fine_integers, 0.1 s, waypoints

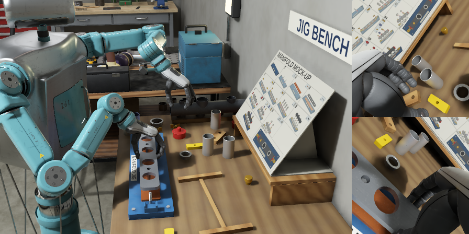R 434 -44 66, 6 -5 -100, 92 38 4, 51, tips 13 12 124, 18 78 125, 2 78 126. L 498 127 185, 1 0 -100, -100 -1 -1, 39, tips 15 -20 124, 21 -74 125, 4 -74 125. Base. Camera 809 -1063 713, -24 87 -43, 97 26 -1
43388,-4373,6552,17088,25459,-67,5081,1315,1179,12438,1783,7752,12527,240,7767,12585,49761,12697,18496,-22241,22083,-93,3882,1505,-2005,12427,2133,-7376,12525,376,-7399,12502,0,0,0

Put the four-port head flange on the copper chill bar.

43302,-4443,6717,17098,25539,-121,3646,1779,6543,10363,1975,4230,11331,484,5765,11902,49706,12712,18524,-22273,22104,-143,3833,1466,-1947,12427,2128,-7294,12524,380,-7406,12498,-3,7,-3
